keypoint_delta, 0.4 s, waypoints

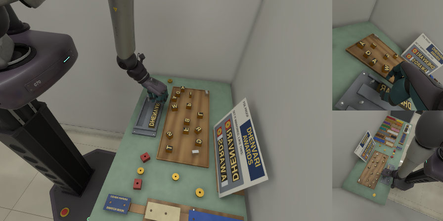R -29 551 575, 1 100 -2, 99 -1 -16, 21, tips 15 22 124, 16 71 125, 6 44 67, -10 42 59, -22 40 54. Base. Camera 610, 1 73 68, 100 -1 0

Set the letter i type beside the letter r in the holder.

R554485528504501484500501526t500501500i499501500m500499507r500498507l501500504
